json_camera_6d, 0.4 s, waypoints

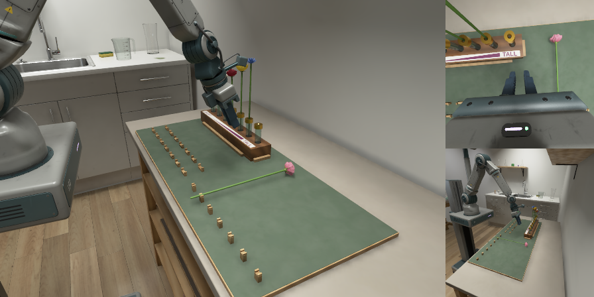R 28 -75 845, 37 75 54, 44 38 -82, 17. Base. Camera 1273, -2 -90 -44
{"arm": {"position": [0.028, -0.075, 0.845], "rotation": [0.821, -0.539, 0.190, 0.436, 0.376, -0.818], "gripper": 0.017}, "base": [0.000, 0.000, 0.000]}

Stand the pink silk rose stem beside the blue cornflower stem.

{"arm": {"position": [0.029, -0.033, 0.801], "rotation": [0.899, -0.177, 0.402, 0.439, 0.385, -0.812], "gripper": 0.017}, "base": [0.000, 0.000, 0.000]}
